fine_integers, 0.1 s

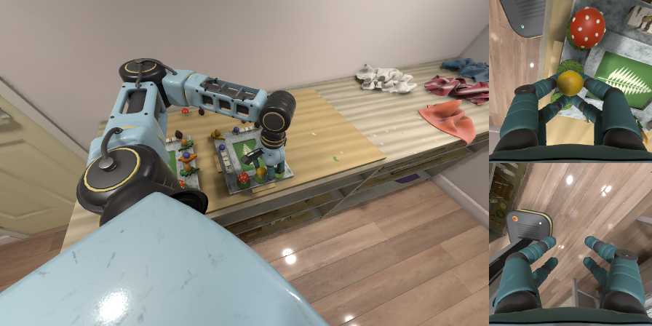R 308 -398 970, 0 0 -100, 19 -98 0, 40, tips 18 -28 131, 19 28 131, -19 28 131, -19 -28 131. L 355 215 908, 0 0 -100, 18 98 0, 13, tips 19 14 131, 19 -15 131, -19 -8 129, -19 7 129. Base. Head 46 53. Camera 103 53 1340, 41 43 -80, 72 -69 0
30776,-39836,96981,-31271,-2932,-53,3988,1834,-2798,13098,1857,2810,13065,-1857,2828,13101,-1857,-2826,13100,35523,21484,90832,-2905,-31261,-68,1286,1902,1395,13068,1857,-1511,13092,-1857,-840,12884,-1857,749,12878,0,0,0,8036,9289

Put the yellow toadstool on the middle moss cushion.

30764,-39850,96977,-31283,-2933,-49,3996,1833,-2783,13109,1857,2819,13059,-1857,2836,13094,-1857,-2836,13094,35492,21453,90608,-2909,-31268,-71,0,1902,995,12972,1857,-726,12803,-1857,-818,12884,-1857,793,12847,2,5,2,8021,9289
